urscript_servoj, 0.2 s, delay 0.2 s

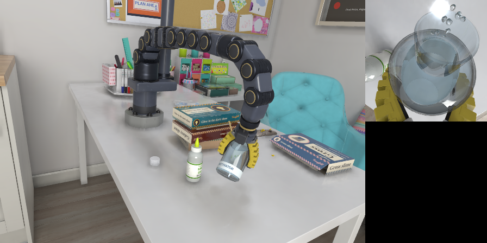R joints -3 29 0 2 4 33 -120, 541 40 100, -24 6 -97, 83 54 -17, 58. Camera 947 -376 385, -80 49 -35, 49 87 9
servoj([-0.0518, 0.5040, 0.0069, 0.0322, 0.0667, 0.5793, -2.0895])
rq_move(89)

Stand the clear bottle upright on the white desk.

servoj([-0.0444, 0.4952, 0.0830, 0.0497, 0.2330, 0.5488, -2.0196])
rq_move(167)
